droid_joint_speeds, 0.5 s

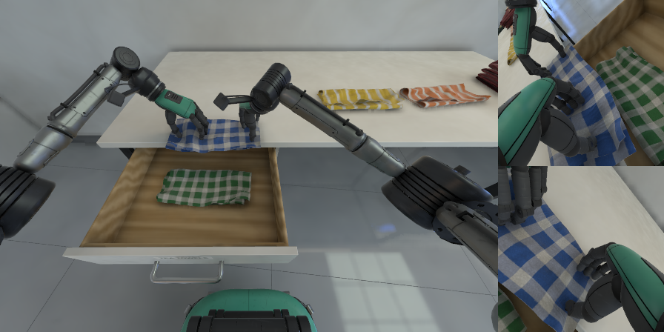R joints 78 21 -59 90 38 -78 38, 632 1 797, 1 -1 -100, 95 32 1, 50, tips 15 14 124, 21 79 125, 5 79 125, -13 79 122, -28 82 109. L joints 79 36 -46 68 94 -91 -69, 612 186 797, -1 0 -100, 5 100 0, 56, tips 14 -11 124, 21 -83 126, 4 -82 125, -12 -77 122, -27 -79 109. Torso joints 127. Base. Head 0 35. Camera 209 0 1151, 62 0 -79, 0 -100 0

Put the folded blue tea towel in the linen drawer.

[-0.03, 0.04, 0.00, 0.11, -0.02, -0.04, 0.05, 0.47, 0.000, 0.000, 0.000, 0.000, 0.000, 0.000, -0.002, 0.000, 0.000, 0.000, 0.000, 0.000, 0.000, 0.000, 0.000, -0.03, 0.03, 0.01, 0.07, 0.01, 0.01, 0.03, 0.42, 0.000, 0.000, 0.000, 0.000, 0.000, 0.000, 0.000, 0.000, 0.000, 0.000, 0.000, 0.000, 0.000, 0.000, 0.000, 0.000, 0.000, 0.000, 0.000, 0.00, 0.00]
